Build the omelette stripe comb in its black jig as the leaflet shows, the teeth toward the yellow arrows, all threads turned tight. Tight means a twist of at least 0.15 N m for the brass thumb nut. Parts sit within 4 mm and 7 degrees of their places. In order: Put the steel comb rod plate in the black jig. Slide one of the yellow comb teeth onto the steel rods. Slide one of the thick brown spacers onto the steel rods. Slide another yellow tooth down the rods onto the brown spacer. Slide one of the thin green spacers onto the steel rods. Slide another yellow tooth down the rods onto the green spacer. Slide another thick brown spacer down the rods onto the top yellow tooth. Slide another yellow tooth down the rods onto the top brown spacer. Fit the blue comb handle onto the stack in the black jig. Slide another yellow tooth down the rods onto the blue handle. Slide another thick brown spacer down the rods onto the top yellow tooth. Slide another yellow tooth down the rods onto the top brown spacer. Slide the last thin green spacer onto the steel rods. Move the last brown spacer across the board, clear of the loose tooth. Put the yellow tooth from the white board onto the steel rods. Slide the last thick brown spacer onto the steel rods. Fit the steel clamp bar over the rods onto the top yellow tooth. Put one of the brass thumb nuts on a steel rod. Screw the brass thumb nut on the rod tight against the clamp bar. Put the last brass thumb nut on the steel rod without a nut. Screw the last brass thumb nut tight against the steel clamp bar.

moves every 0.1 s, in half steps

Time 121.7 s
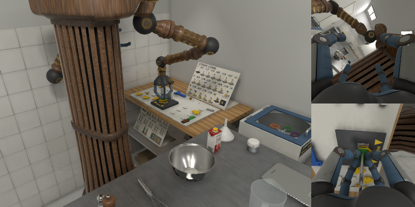C526 R511695678504600498400504505027t500474677i521504677m503520677r475495677e583584619 L436583668566470431503410543138t500579679i578500679m500421679r422500679e320636646

Rt500490502i516496502m496517503r490504502
Ri512497502m498512502r491504502
Rt500498500i505498501m499505500r497503501
Rr499502500
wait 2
R501500498
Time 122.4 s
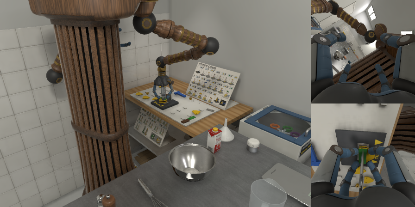C526 R511694678504600499400504505048t500466679i534500679m500534679r466500679e583584619 L436583668566470431503410543138t500579679i578500679m500421679r422500679e320636646

hold
R500498497
hold
hold
R500480497t500494500i506500500m500506500r494500500
R500456497t500488500i511500500m500511500r489500500
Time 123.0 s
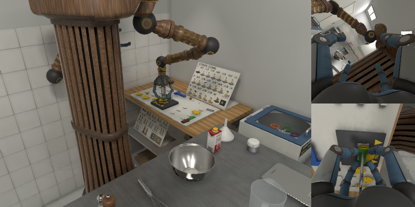C526 R511694678504600499400504505048t500466679i534500679m500534679r466500679e583583619 L436583668566470431503410543138t500579679i578500679m500421679r422500679e320636646

R498430499t500488500i511500500m500511500r489500500e516458502
R497410500t500493500e519444505
R499402504
R500406513
R500426536499500502500
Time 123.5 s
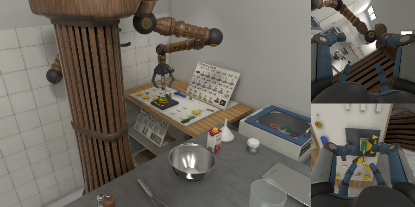C526 R512672679505600499400505505072t500454679i546500679m500546679r454500679e587569620 L436583668566469431503410543138t500579679i578500679m500421679r422500679e319636646

R497452562
R499480586499502502500
R499502598e475500564
R498516600502502501500
R499524598
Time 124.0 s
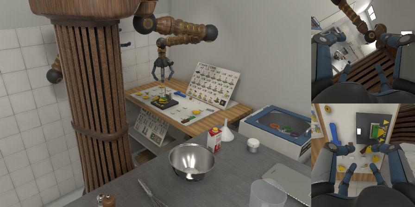C526 R512665703503600498400503507072t500454679i546500679m500546679r454500679e582567635 L436583668566469431503410543138t500579679i578500679m500421679r422500679e320636646

R500532594503502502500
R500536594
R500538594503502500500e455518561
R501538595503502500500
R501538595504502501500
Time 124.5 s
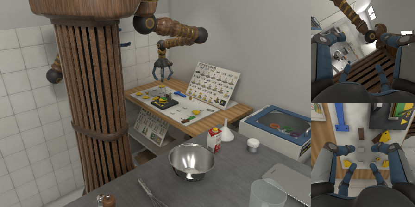C526 R512675730501600498400502508072t500454679i546500679m500546679r454500679e569573652 L436583668566470431503410543138t500579679i578500679m500421679r422500679e319636646

R500538594504502501500
R501538592e436522559
R501538592504502501500e430520560
R501536595e423522559
R501540592504502498500e411522562
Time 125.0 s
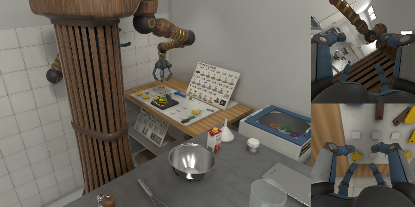C526 R512686757499600498400500510072t500454679i546500679m500546679r454500679e551580668 L436583668566470431503410543138t500579679i578500679m500421679r422500679e319636645

R501546580504502498500
R502548562506502499500
R501544534
R504534511
R504520498
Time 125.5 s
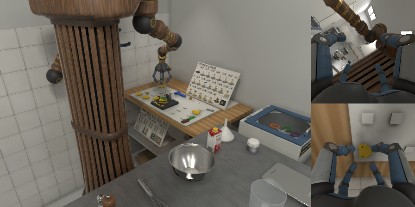C526 R511698772499600499401499511072t500454679i546500679m500546679r454500679e531587678 L435583668565469431503410543138t500579679i578500679m500421679r422500679e319636646

R502508497
R502502497
hold
hold
R500498497
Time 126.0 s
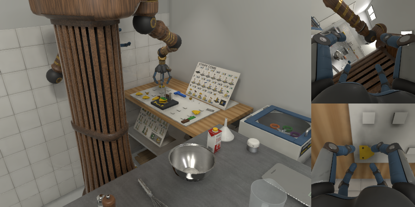C526 R512699772500600500401500511072t500454679i546500679m500546679r454500679e531587677 L435583668566469431503410543138t500579679i578500679m500421679r422500679e319636646

R500500497
R501512496
R501524496
R501528496498500499500
R501522496
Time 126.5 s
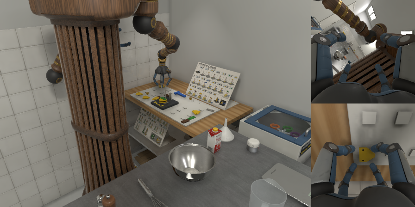C526 R512704772500600500401500511072t500454679i546500679m500546679r454500679e527590678 L436583668566470431503410543138t500579679i578500679m500421679r422500679e319636646

R501512496
R501506496t500502500i497500500m500498500r503500500
R501504496t500505500i495500500m500496500r505500500
R500502497i495500500m500496500
R498500496t500505500i495500500m500496500r505500500
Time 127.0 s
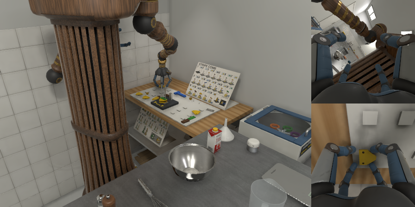C526 R512707772500600499401500511065t500458679i542500679m500543679r458500679e525591678 L436583668566470431503410543138t500579679i578500679m500421679r422500679e319636646

Rt500505500i495500500m500496500r505500500
Ri495500500m500496500r505500500
Rt500504500i498500500m500496500r505500500
Rt500504500i500500499m500496500r505500500
Rt500504500m500496500r505500500
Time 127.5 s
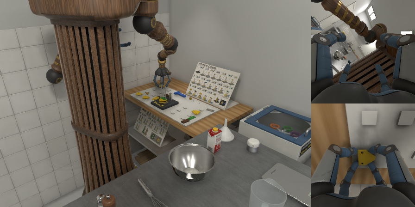C526 R512707772500600499401500511054t500464679i539500679m500538679r465500679e525591678 L435583668566469431503410543138t500579679i578500679m500421679r422500679e319636646

Rt500505500m500495500r505500500
Rt500505500m500501500r500500499
Rt500501499i496500499m500496498r504500498
Rt500503498i490500497m500491496r509501496
Rt500506496i485500495m500485494r514501495
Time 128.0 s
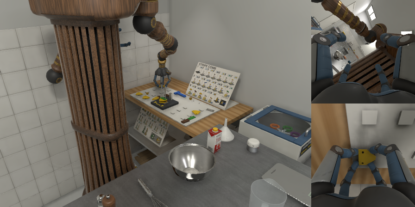C526 R512707772500600500401500511049t500468678i539500679m500536678r467499678e525591678 L435583668566469431503410543138t500579679i578500679m500421679r422500679e319636646

Rt500507497r513501495
Rt500507497i486501495
Rr511502496
Rr511503496
R501496496
hold
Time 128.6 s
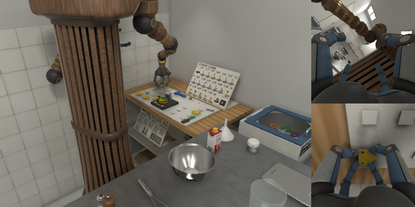C526 R512707772500600500401500511047t500469678i539499678m500535678r469499678e525591678 L435583668566469431503410543138t500579679i578500679m500421679r422500679e319636646

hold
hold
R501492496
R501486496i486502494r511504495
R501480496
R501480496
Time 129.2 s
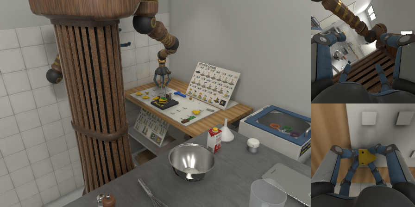C526 R512705772500600500401500511047t500469678i538500678m500535678r469499678e527590678 L435583668566469431503410543138t500579679i578500679m500421679r422500679e319636646

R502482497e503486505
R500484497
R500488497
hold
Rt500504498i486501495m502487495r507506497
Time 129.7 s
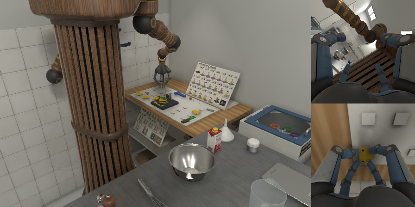C526 R512702771500600500401500511036t500473676i531501675m500529676r476501675e529588678 L435583668566469431503410543138t500579679i578500679m500421679r422500679e319636646

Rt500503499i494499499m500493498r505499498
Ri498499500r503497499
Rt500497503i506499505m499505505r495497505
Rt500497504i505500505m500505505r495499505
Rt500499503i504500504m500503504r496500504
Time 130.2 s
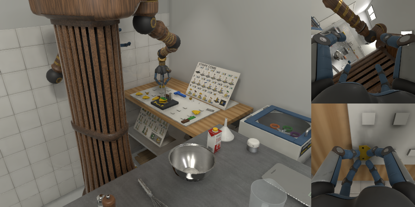C526 R512702771500600500401500511031t500474677i528500676m500525676r478500676e529588678 L435583668566469431503410543138t500579679i578500679m500421679r422500679e319636646

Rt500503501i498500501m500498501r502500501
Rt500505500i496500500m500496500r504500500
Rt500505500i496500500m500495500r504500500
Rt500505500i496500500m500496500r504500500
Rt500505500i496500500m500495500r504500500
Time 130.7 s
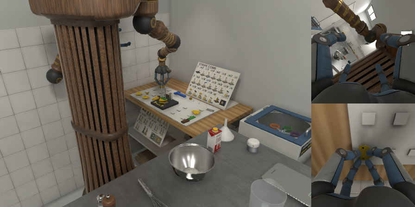C526 R512702771500600500401500511024t500479679i526500679m500523679r479500679e529588678 L435583668566469431503410543138t500579679i578500679m500421679r422500679e319636646

Rt500505500i496500500m500495500r505500500
Rt500498500i498500500m500502500r496500500
R500496497t500489500i505500500m500509500r490500500
R500492497t500484500i511500500m500515500r484500500
R501492496t500482500i516500500m500518500r481500500
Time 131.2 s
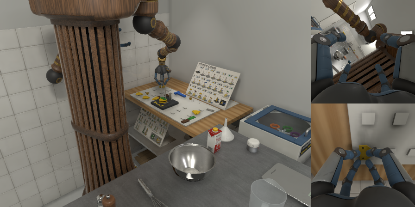C526 R512702772500600500401500511029t500475679i525500678m500524679r476500678e530588678 L435583668566469431503410543138t500579679i578500679m500421679r422500679e319636646

R502492497t500482500i518500500m500519500r481500500
R502492497t500487500i514500500r485500500
R500492497
R500494497
hold
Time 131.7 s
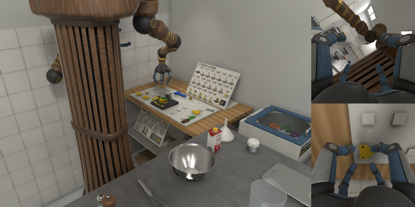C526 R512700772500600500401500511072t500454679i546500678m500545679r454500678e530587678 L435583668566469431503410543138t500579679i578500679m500421679r422500679e319636646

R501494496m500501500
hold
hold
R500496497
hold
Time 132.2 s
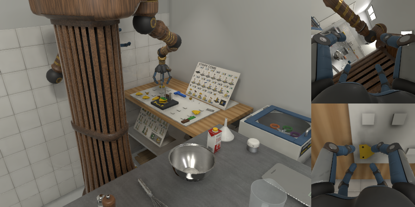C526 R512699771500600500401500511073t500454679i546500678m500546679r453500678e531587678 L435583668566469431503410543138t500579679i578500679m500421679r422500679e319636646

hold
hold
R503512492502498501500
R506526489502496501500
R505530491500496500500
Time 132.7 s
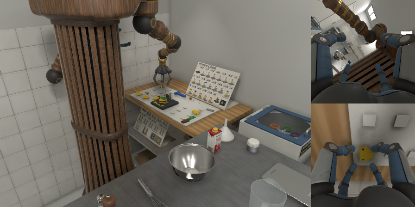C526 R512702771500600500400500510073t500454679i546500678m500546679r453500678e531589677 L435583668566469431503410543138t500579679i578500679m500421679r422500679e319636646

R501526493t500503500i498500500m500498500r502500500
R498518496t500505500i496500500m500495500r504500500
R500508497t500505500
Rt500505500i496500500m500495500r504500500
Rt500505500i496500500m500495500r504500500
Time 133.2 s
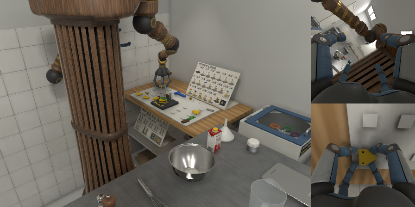C526 R512707771500600500400500509061t500460679i542500678m500541679r458500678e527591677 L435583668566469431503410543138t500579679i578500679m500421679r422500679e319636646

Rt500505500i496500500m500495500r504500500
R500498497t500505500i496500500m500495500r504500500
Rt500505500i496500500m500495500r504500500
Rt500505500i496500500m500495500r504500500
Rt500499500i501500500m501500500r504500500
Rt500499500m500501500r501500501
Rt500504498i495500498m500494498r503500499
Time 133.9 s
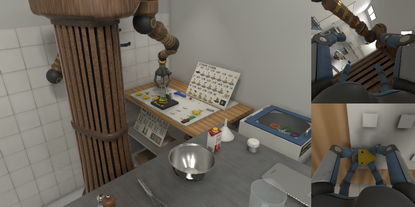C526 R512707771500600500400500509052t500465679i539500679m500537679r464500679e527591677 L435583668566469431503410543138t500579679i578500679m500421679r422500679e319636646

Rt500509497i489500497m500489496r508500497
Ri489500497m500489496r508500496
hold
Rm501489496
Rm501490496r505502498
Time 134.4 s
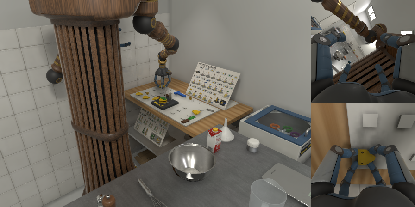C526 R512707771500600500400500509048t500468679i537500679m499536679r466499678e527591677 L435583668566469431503410543138t500579679i578500679m500421679r422500679e319636646

R501492496i490500496
R501486496
R501482496
R500480497
R501480498
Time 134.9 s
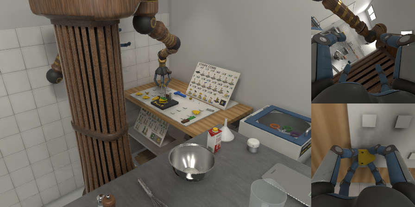C526 R512704770500600500400500509048t500468679i537500679m500536679r466499678e530590677 L435583668566469431503410543138t500579679i578500679m500421679r422500679e319636646

R502484497
R501490496
Rr504503499
hold
R500498497
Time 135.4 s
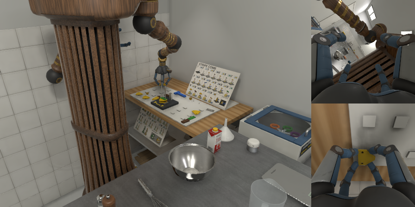C526 R512702770500600500400500509048t500468679i537500679m500536679r466500678e531589677 L435583668566469431503410543138t500579679i578500679m500421679r422500679e319636646

R500494497
R499478494
R501460488e528478494
R502452466e556472480
R500450442e575474463
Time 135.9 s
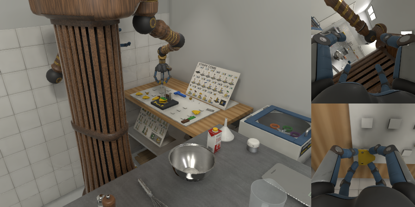C526 R512696769500600500400500509048t500468679i537500679m500536679r465500678e539585674 L435583668565469431503410543138t500579679i578500679m500421679r422500679e319636646

R500454419e584480449
R502456407t500505498i490499496m502489496r505503498e583480443
R498458402e576480443
R498458402e567478444
R498458402e561480441
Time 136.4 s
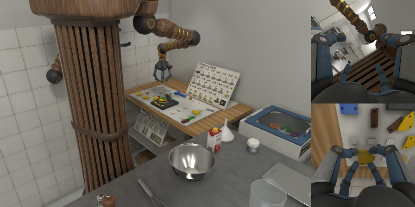C526 R512683743501600501400500509048t500468679i537500679m500536679r466500678e562578658 L436583668566469431503410543138t500579679i578500679m500421679r422500679e319636645

R500458403e557482440
R500458403e553482440
R498460402e549478441
R500460403e543476445
R500458403497498500500
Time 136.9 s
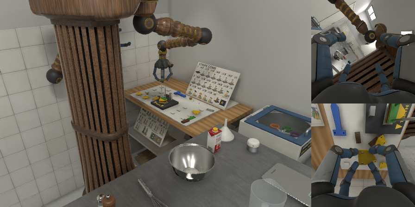C526 R512672717500600501400500509048t500468679i537500679m500536679r466500678e577572641 L436583668566470431503410543138t500579679i578500679m500421679r422500679e319636646

R498458402
R498460402
R498470402
R498482402i489501496r504502499e527488440
R498492409e523488445
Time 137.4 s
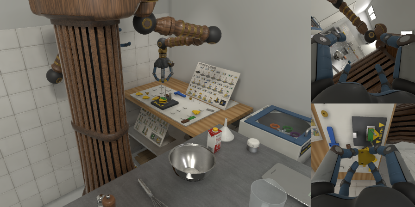C526 R512663690500600501400500508048t500468679i537500679m500536679r466500678e587568623 L436583668566470431503410543138t500579679i578500679m500421679r422500679e319636646

R498498422e518494451
R498510448e510504467
R499518472
R499516489
R498508496
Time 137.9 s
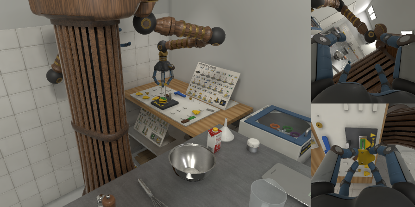C526 R512665678500600501400500508048t500468679i537500679m500536679r466500678e589568615 L436583667566470431503410543138t500579679i578500679m500421679r422500679e320636646

R498502499
R498500499
hold
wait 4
R498500499
hold
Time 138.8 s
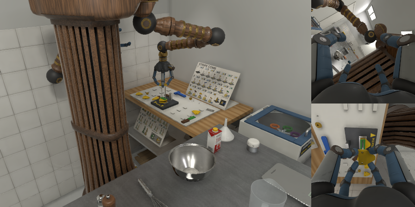C526 R511666678500600500400500508048t500468679i537500679m500536679r466500678e589569615 L436583668566470431503410543138t500579679i578500679m500421679r422500679e320636646

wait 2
R498500499
R497504500
R497508500502500501500
R498508499
R500508500
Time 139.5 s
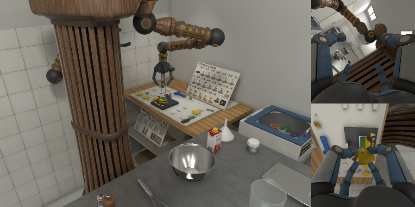C526 R511668679499600500400499508048t500468679i537500679m500536679r466500678e589570615 L436583668566470431503410543138t500579679i578500679m500421679r422500679e320636646

R500508500
R498508499
R500506497
R498508499m501488495
R498508499
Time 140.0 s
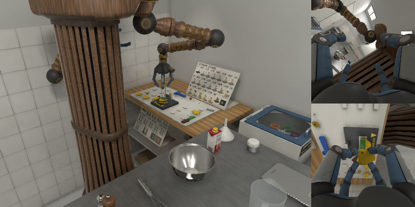C526 R511671679500600501400500508048t500468679i537500679m500536679r466500678e588572615 L436583668566470431503410543138t500579679i578500679m500421679r422500679e320636646

R498506499
hold
hold
hold
R500516497
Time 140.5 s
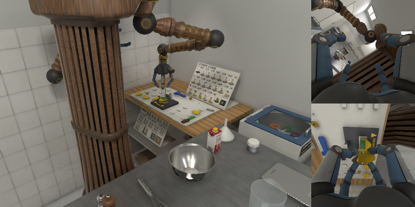C526 R511672679500600501400500508048t500468679i537500679m500536679r466500678e588572615 L436583668566470431503410543138t500579679i578500679m500421679r422500679e320636646

R500538497
R500556497
R500566497498500499500
R498570496
R497564498
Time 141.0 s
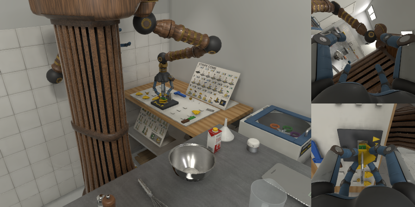C526 R511689678500600499400500508048t500468679i537500679m500536679r466500678e585581615 L436583668566470431503410543138t500579679i578500679m500421679r422500679e320636646

R498548499
R500532497t500503499i492500497m501491497r503502499
R500516497t500501500i497500499m500497499r501501500
R500506497t500499500i501500500m500501500r499500500
R500502497t500499500i501500500m500501500r499500500
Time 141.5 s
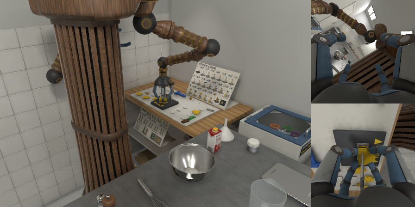C526 R511695678500600500400500508051t500467679i539500679m500537679r465500679e583586615 L436583668566470431503410543138t500579679i578500679m500421679r422500679e320636646

Rt500498500i502500500m500502500r498500500
Rt500497500i502500500m500502500r497500500
Rt500492500i506500500m500506500r494500500
Rt500489500i509500500m500509500r490500500
Ri507500500m500507500
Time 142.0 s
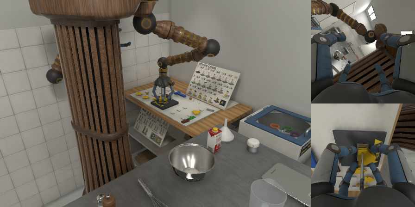C526 R511696678500600500400500508067t500457679i546500679m500544679r457500678e583586615 L436583668566470431503410543138t500579679i578500679m500421679r422500679e320636646

Rt500495500i502500500
R498496499t500504500i496500500m500495500r503500501
R498478499t500506500i490500500e505484507
R498456499i495500500m500494500r505500500
R498430499t500505500i495500500m500494500r506500500
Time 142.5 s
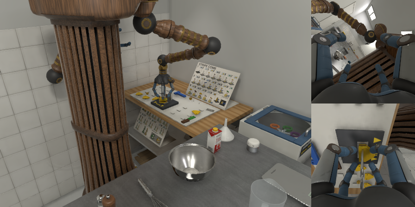C526 R511689678500600500400500508060t500460679i540500679m500540679r459500679e584583616 L436583668566470431503410543138t500579679i578500679m500421679r422500679e320636646

R498408499t500503499i497500499m500496499r504500499
R500400497t500506498i492500497m500492497r509500497
R500402500t500501499i499500499m500498499r502500499
R503422512t500503500i496500499m500495499r505500499
R506446528498496499500t500498501i502500501m500502501r498500501
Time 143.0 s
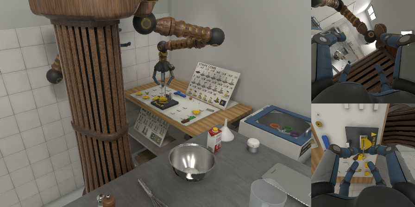C526 R512665680500600500400500508049t500465678i535500677m500534678r466500678e589569616 L436583667566470431503410543138t500579679i578500679m500421679r422500679e320636646

R512474553500492500500t500501500i499500500m500499500r501500500
R520494574499488502500t500498500i502500501m500503501r498500501e490480545
R521518577499488502500t500499500r498500501
R517538569500490500500
R516558564503490500500
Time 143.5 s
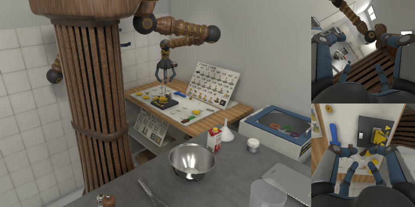C526 R517669700500600499400500497053t500464678i537500678m500536679r464500679e585567627 L436583668566470431503410543138t500579679i578500679m500421679r422500679e320636646

R516570564503490500500
R518576565503490500500
R516578566503490500500e465538544
R515578555504492498500e466536540
R512574540504494498500e469538529
